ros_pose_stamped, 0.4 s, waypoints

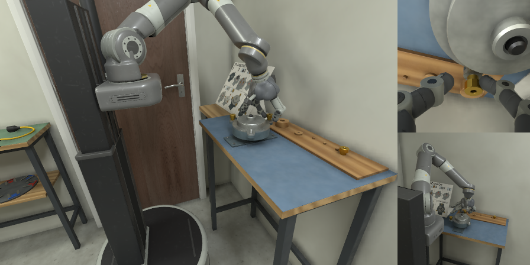R 591 -71 89, 38 16 -91, -36 93 1, 33, tips 0 -25 175, 30 125 157, 0 31 179, -30 124 158. Camera 176 -758 372, 15 90 -41, 98 -19 -7
pose: {position: {x: 0.5912, y: -0.0710, z: 0.0888}, orientation: {x: -0.179, y: 0.961, z: 0.045, w: 0.207}}
gripper: {position: 0.0334}
thumb: {thumb_x: 0.0000, thumb_y: -0.0253, thumb_z: 0.1751}
index: {index_x: 0.0303, index_y: 0.1245, index_z: 0.1569}
middle: {middle_x: 0.0000, middle_y: 0.0314, middle_z: 0.1786}
ring: {ring_x: -0.0303, ring_y: 0.1237, ring_z: 0.1578}

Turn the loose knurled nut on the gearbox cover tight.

pose: {position: {x: 0.6194, y: -0.0369, z: 0.0892}, orientation: {x: -0.176, y: 0.961, z: 0.040, w: 0.210}}
gripper: {position: 0.0274}
thumb: {thumb_x: 0.0000, thumb_y: -0.0273, thumb_z: 0.1762}
index: {index_x: 0.0303, index_y: 0.1241, index_z: 0.1573}
middle: {middle_x: 0.0000, middle_y: 0.0236, middle_z: 0.1778}
ring: {ring_x: -0.0303, ring_y: 0.1251, ring_z: 0.1574}
